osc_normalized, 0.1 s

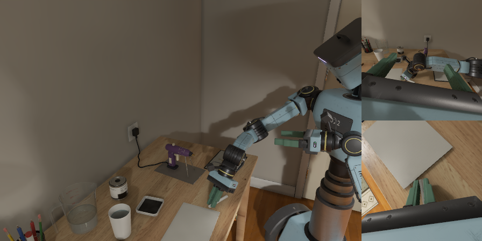R 654 -11 17, 53 18 -83, 33 -95 0, 10. L 431 68 301, 66 -74 -13, -75 -63 -18, 110. Camera 1012 715 722, -29 -87 -40, -95 32 -3

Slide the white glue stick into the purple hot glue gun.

[0.000, 0.000, 0.087, 0.000, 0.000, 0.000, 1.00, 0.000, 0.000, 0.000, 0.000, 0.000, 0.000, -1.00]
